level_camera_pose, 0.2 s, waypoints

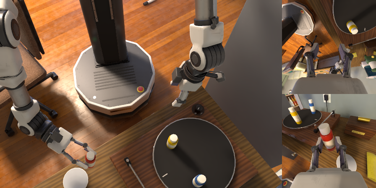R -175 908 196, 82 33 -47, -50 0 -87, 36. L 113 781 378, -24 97 -1, 2 0 -100, 62. Camera 1867, 0 90 43, 100 0 0
R456727299582533453450500413036 L528695344476597499502500400062

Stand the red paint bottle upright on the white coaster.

R444733291571532437434500425027
